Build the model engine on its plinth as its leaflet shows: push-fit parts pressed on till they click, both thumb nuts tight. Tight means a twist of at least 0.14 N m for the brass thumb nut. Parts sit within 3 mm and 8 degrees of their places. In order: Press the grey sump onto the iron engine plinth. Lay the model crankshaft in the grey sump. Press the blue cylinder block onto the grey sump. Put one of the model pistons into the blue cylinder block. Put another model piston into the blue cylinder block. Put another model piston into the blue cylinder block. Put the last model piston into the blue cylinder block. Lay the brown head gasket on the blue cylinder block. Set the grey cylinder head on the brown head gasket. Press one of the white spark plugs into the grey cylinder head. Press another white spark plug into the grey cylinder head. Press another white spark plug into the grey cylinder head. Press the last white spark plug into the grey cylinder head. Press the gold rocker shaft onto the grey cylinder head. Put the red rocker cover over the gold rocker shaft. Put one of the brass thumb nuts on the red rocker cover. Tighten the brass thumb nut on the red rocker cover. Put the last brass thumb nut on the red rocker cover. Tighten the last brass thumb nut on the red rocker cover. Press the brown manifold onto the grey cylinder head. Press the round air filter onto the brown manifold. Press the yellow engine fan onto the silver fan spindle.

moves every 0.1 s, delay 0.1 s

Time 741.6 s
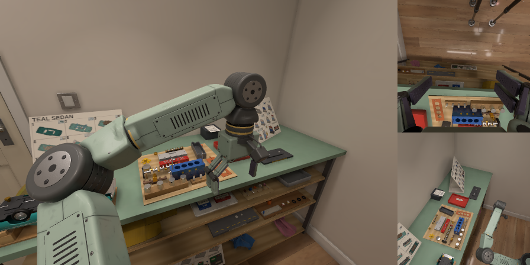C523 R523572334500600500409500458120e443545307 E475523

hold
B500499500
B502497500
B503494501
B505491502
B507487502
B508484502
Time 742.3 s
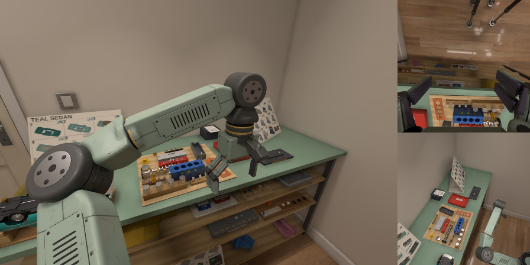C523 R523572334500600500409500458120e443545307 E475523

B509481502
B511479503
B513476504
B514473504
B515471504
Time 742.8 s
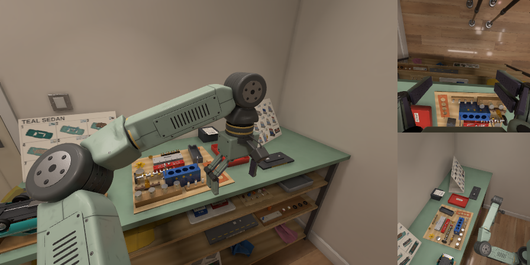C523 R523572334500600500409500458120e443545307 E475523

B516469504
B517467505
B518464505
B519462505
B520461505
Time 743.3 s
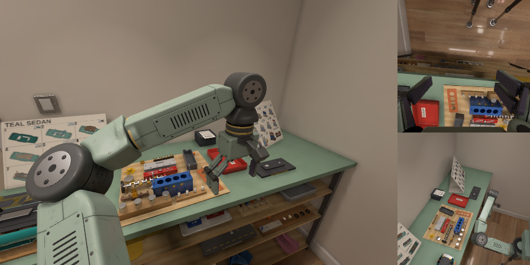C523 R523572334500600500409500458120e443545307 E475523

B521459506
B522458507
B522458506
B522457506
B523456506
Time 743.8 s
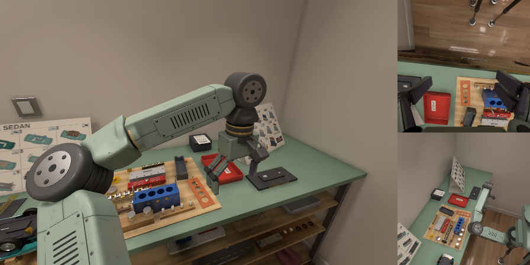C523 R523572334500600500409500458120e443545307 E475523

B523456506
B523456507
B523455507
B523455506
B523455506
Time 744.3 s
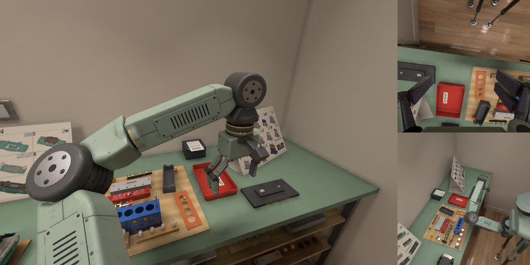C523 R523572334500600500409500458120e443545307 E475523

B522457506
B522457506
B521459506
B520461506
B520462506
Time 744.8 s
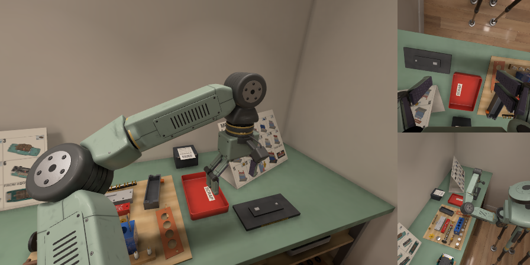C523 R523573334500600500409500458120e443545307 E475523

B519463505
B518465505
B516468504
B515470504
B514472504
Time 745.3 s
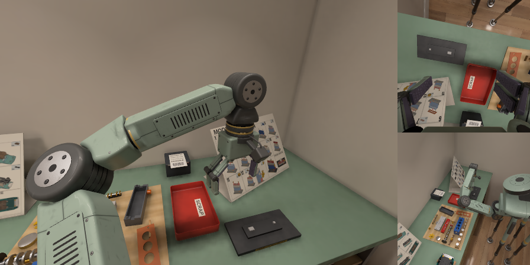C523 R523572334500600500409500458120e443545307 E475523

B513475504
B512477504
B511480503
B509483502
B507486502
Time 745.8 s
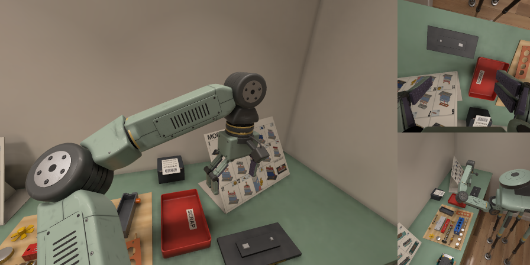C523 R523573334500600500409500458120e443545307 E475523

B506488502
B504492501
B503495500
hold
hold
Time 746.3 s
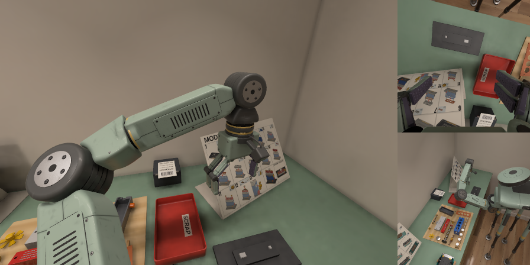C523 R523573334500600500409500458120e443545307 E475523

hold
E504508
E514532
E529565
E542596
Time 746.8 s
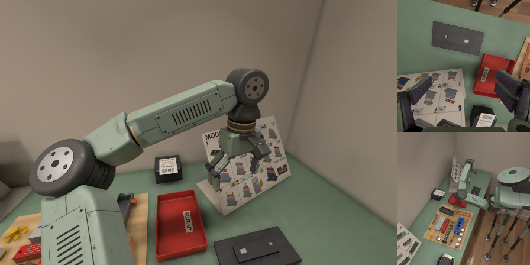C525 R524572334500600500409500459120e445544308 E476525

E550612
E548608
E538586
E523553
hold
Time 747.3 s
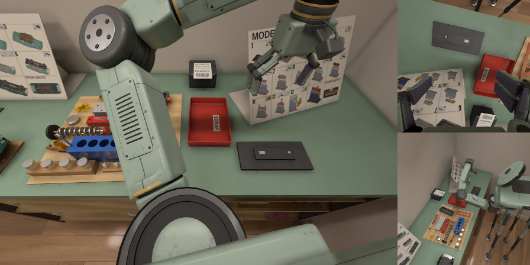C556 R548560331500600500402500481120e465533324 E489556

hold
hold
hold
hold
hold
R488501505500489500460
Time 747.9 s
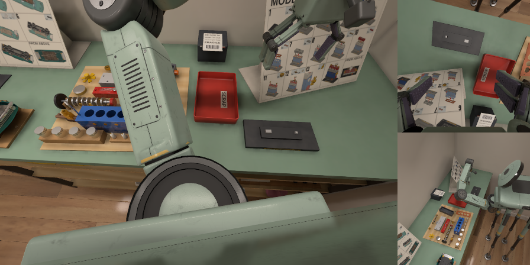C561 R552559331500600500401500485120e468531327 E492561

R475503510500478500460
R464504514500468500460
R458506517500461500460
R455507518500460500466
R454508518500459500500
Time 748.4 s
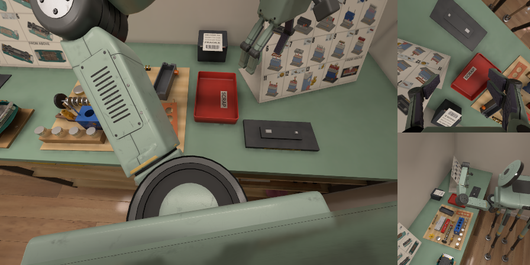C561 R535561337500600500423500436093e454530319 E492561

R455508517500459500500
R455509518500458501500
R454510518500458501500
R455510517500459500500e476502475
R455511517500459500500e478509480
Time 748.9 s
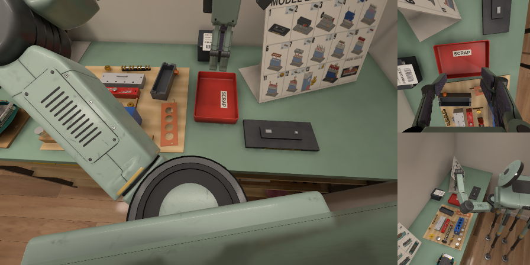C561 R513566346500600500484500401072e437529303 E492561

R455512517500459501500e482506480
R454512517500457501500
R454512517500458500500
R455513517500458500500e486508485
R457514517500459501500e487512490
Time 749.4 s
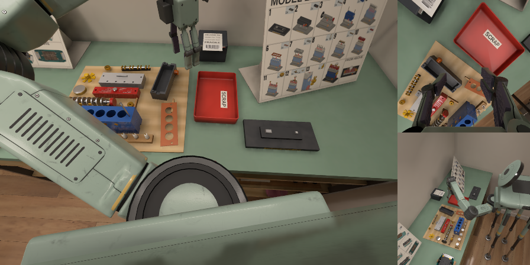C561 R485573356501600499566499424072e427531291 E492561

R458515516500460501500e490507489
R462514514501464501500
R472512510501473501500
R482511507500482501500
R493509503500491500500
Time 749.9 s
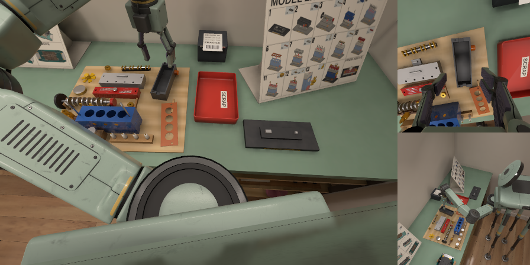C561 R465581363500600500598500480072e422534286 E492561

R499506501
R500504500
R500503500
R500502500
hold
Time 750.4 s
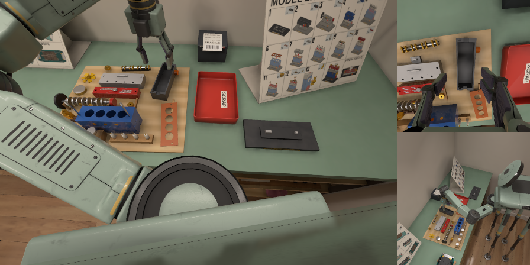C561 R464583364500600500599500485072e421535285 E492561

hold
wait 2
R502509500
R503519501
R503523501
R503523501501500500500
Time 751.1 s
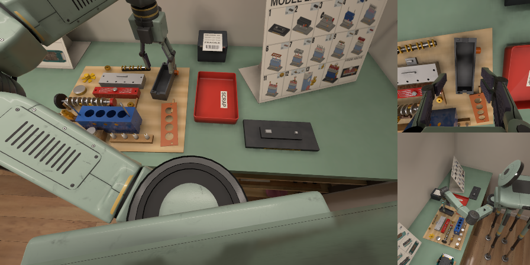C561 R465589364500600500599500484072e421537286 E492561

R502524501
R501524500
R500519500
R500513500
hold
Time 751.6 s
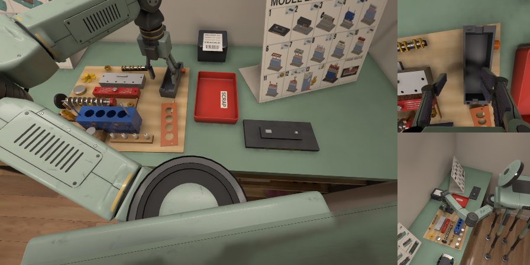C561 R466600364500600500599500484072e419542287 E492561

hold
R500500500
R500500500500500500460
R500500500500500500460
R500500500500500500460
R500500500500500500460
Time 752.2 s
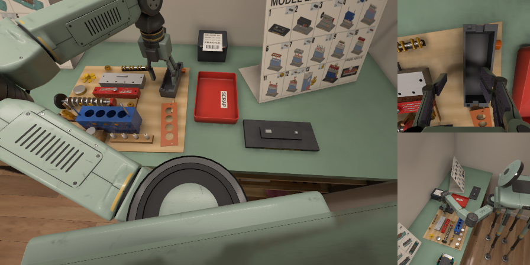C561 R466601364500600501599500484068e419543287 E492561

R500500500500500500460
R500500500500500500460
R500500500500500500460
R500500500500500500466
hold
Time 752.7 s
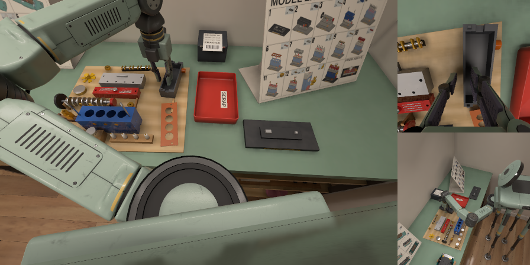C561 R466601364500600501599500484025e419543287 E492561

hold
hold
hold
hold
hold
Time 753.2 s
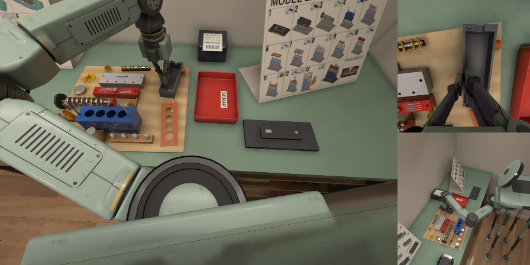C561 R466601364500600501599500484004e419543287 E492561

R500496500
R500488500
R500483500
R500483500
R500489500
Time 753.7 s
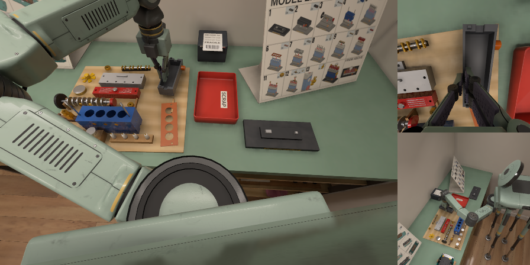C561 R466597364500600501599500484003e419541287 E492561

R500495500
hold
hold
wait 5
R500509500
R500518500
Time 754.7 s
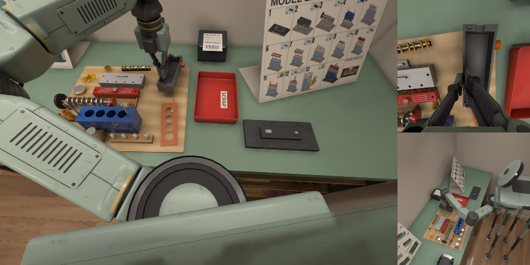C561 R466594364500600500599500484003e420540286 E492561

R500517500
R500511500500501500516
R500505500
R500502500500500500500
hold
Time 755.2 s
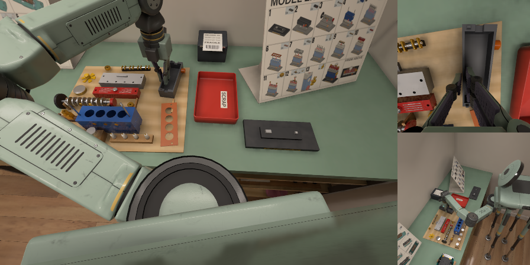C561 R466601364500600500599500484012e419543287 E492561

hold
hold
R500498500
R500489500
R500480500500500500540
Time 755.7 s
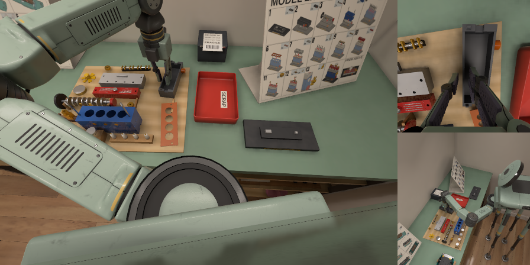C561 R466601364500600500599500484022e419543287 E492561

R500476500500500500540
R502476501500500500540
R510481504500500500540
R517489506500500500537
R515496506
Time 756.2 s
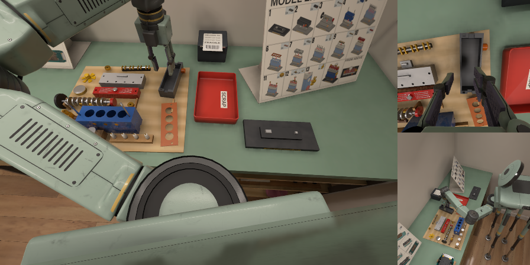C561 R468590365500600501599500484043e421537288 E492561

R511501504
R505504502
R501504500
R500503500
hold
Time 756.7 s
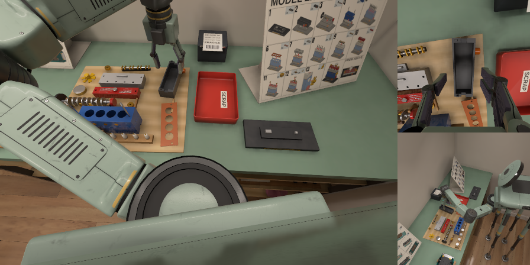C561 R472590367500600500599500484072e423537291 E492561

hold
hold
R500508500
R500517501
R500522501
R500521500
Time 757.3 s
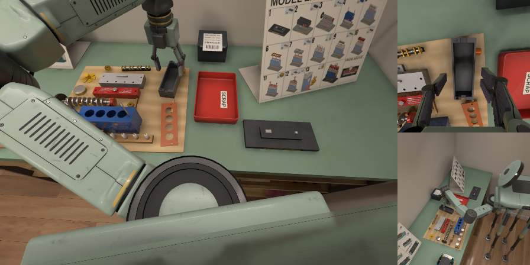C561 R472594367500600501599500484072e423538291 E492561

R500516500
R500510500
R500505500
hold
hold
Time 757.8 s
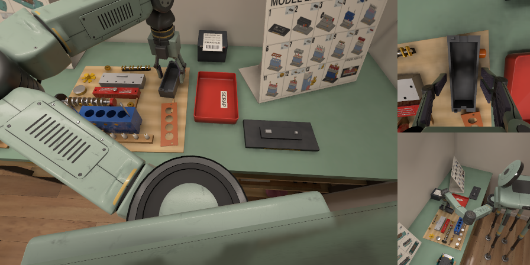C561 R472601367500600500599500484072e422542292 E492561

R500500500500500500460
R500500500500500500460
R500500500500500500460
R500500500500500500460
R500500500500500500460
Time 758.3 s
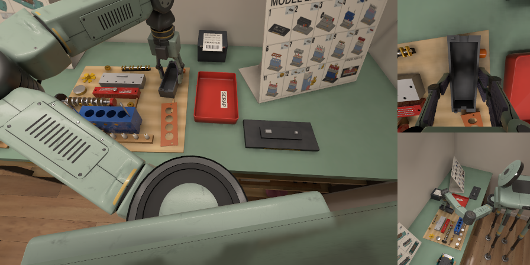C561 R472601367500600500599500484054e422542292 E492561

R500500500500500500490
R500500500500500500490
R500500500500500500490
R500499500
R500492500
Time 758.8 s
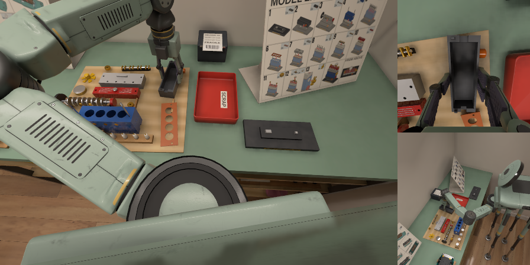C561 R472601367500600500599500484053e422542292 E492561

R500485500
R500483500
R500485500
R500492500
hold
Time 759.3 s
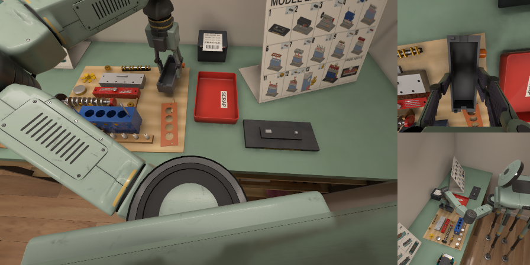C561 R472595367500600501599500484053e423539291 E492561

R500499500
hold
R502498499
R508492495e499505502
R517486490500501500500e499509505
R529486484500511500500e502505507
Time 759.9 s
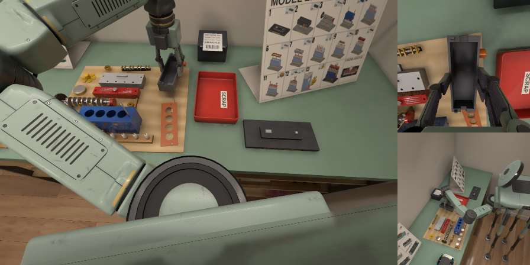C561 R475592366500600501599500484053e423539292 E492561

R538488479499521500500
R542491476499527500500
R543493476500530500500
R543495476500531499500
R545495476499532499500
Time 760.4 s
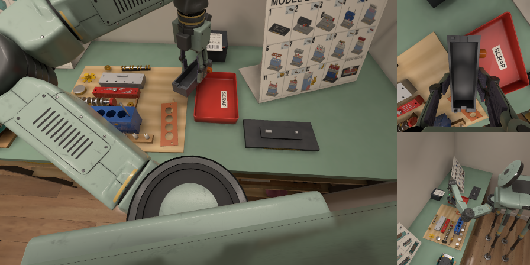C561 R496586354500600501582501442053e426540297 E492561

R543496478499531500500
R544497477499531500500
R545498477500531499500
R544498478500530499500
R543498478499530500500
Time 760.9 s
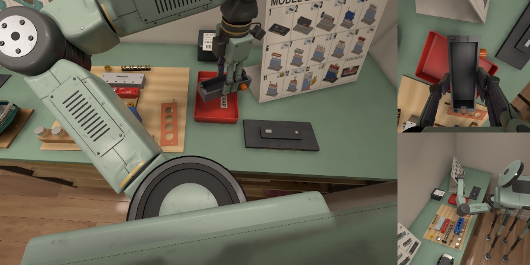C561 R521585341500600500535500406053e436540310 E492561

R545499478500530500500
R543500479500521499500
R539502480500512499500
R529504485
R518505491
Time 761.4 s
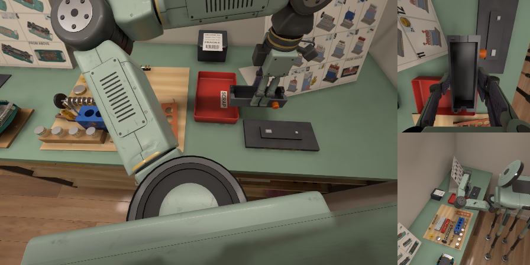C561 R543585330500600500496500400053e453539323 E492561

R508506496
R502506499
R500504501
R500502501
hold
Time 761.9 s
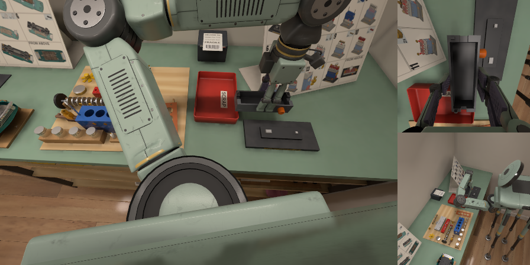C561 R547588329501600500497500400053e457539325 E492561

hold
R500500500
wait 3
R506499492
R513499483
R520500475
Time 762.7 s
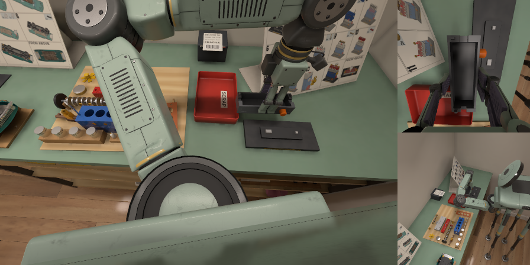C561 R549588326501600500497500400053e458539325 E492561

R525502469500501500500e528502513
R525503470e532511517
R523504473e530505512
R516506480
R509507488
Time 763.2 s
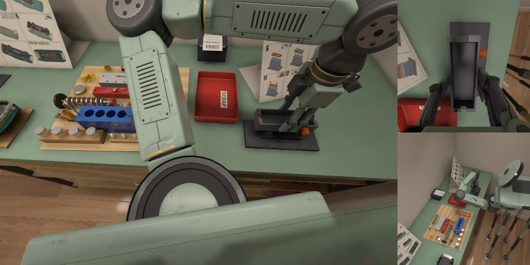C561 R561590311500600500496500400053e472539331 E492561

R504508495499500500500
R501508499
R500507500
R500506500
R500505500
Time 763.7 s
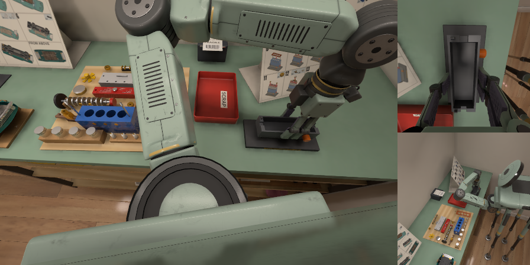C561 R563595309500600500496500400053e475539332 E492561

R500505500
R500505500
R500506500
R500506500
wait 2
R500501500
R500496500
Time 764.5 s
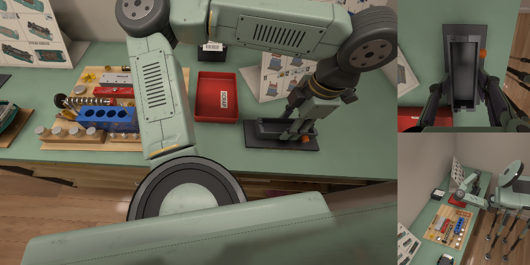C561 R563596309501600500496500400053e475540333 E492561

R500495500
hold
hold
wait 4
R500500500
R500502500
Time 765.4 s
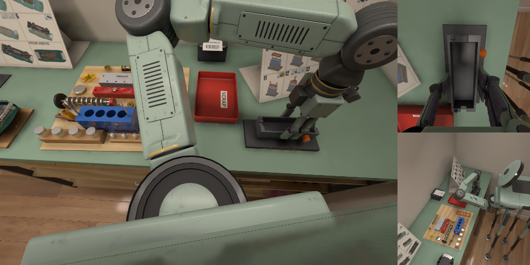C561 R563595309500600500496500400053e475539333 E492561

R500504500
R500504499
R500504499
R500506500
R500506500
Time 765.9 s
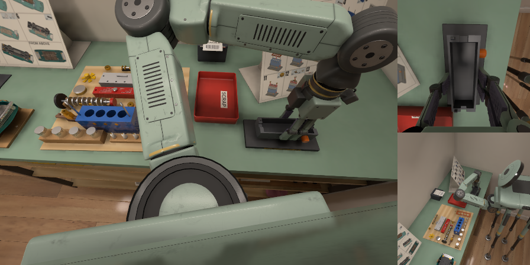C561 R563596309501600500496500400053e475540333 E492561

R500506500500501501500
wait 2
R500501500
R500496500
R500495500
hold
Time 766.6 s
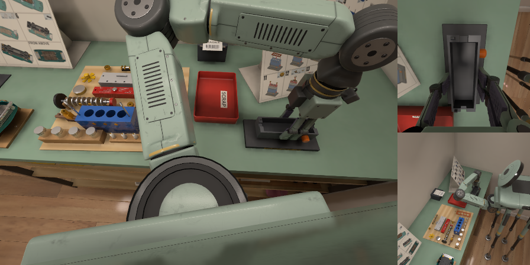C561 R562595309500600500496500400053e475540332 E492561

hold
hold
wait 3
R505494492
R510487483e515493501
R515482475e527501506
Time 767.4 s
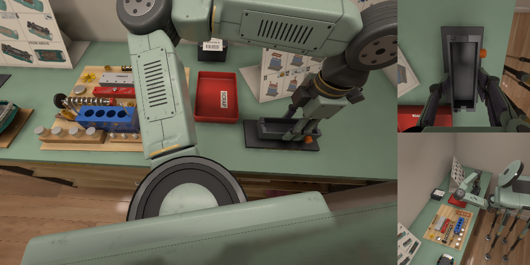C561 R564593307500600500496500400053e476539332 E492561

R516482471e531500505
R514488476e526495501
R509494485
R505500492
R502504497
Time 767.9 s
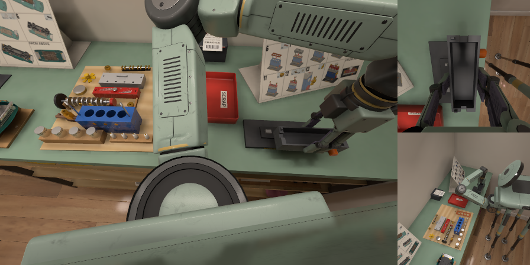C561 R570587296500600500496500400053e489537334 E492561

R500505500
hold
R500501500
hold
hold
hold
